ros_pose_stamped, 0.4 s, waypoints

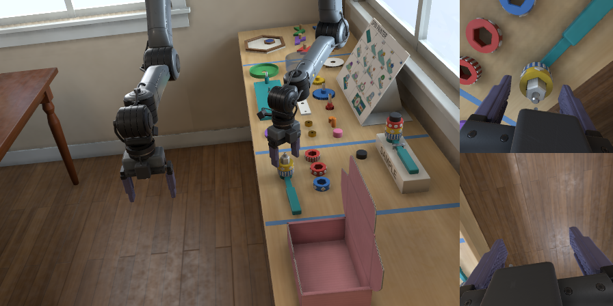R 572 -288 212, 0 0 -100, 0 -100 0, 94. L 281 82 75, 1 1 -100, 53 -85 0, 72. Base. Camera 1487 -52 915, -83 -3 -55, 4 99 -10
right_pose: {position: {x: 0.5725, y: -0.2881, z: 0.2121}, orientation: {x: -1.000, y: 0.000, z: 0.000, w: 0.000}}
right_gripper: {position: 0.0940}
left_pose: {position: {x: 0.2813, y: 0.0818, z: 0.0754}, orientation: {x: -0.962, y: -0.274, z: -0.004, w: 0.003}}
left_gripper: {position: 0.0719}
base: {forward: 0.0000, left: 0.0000, turn_left: 0.000}

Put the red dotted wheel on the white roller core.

right_pose: {position: {x: 0.5724, y: -0.2884, z: 0.2123}, orientation: {x: -1.000, y: 0.000, z: 0.001, w: 0.000}}
left_pose: {position: {x: 0.2943, y: 0.1400, z: 0.0889}, orientation: {x: -0.962, y: -0.274, z: -0.002, w: -0.002}}
base: {forward: -0.0002, left: 0.0002, turn_left: 0.000}
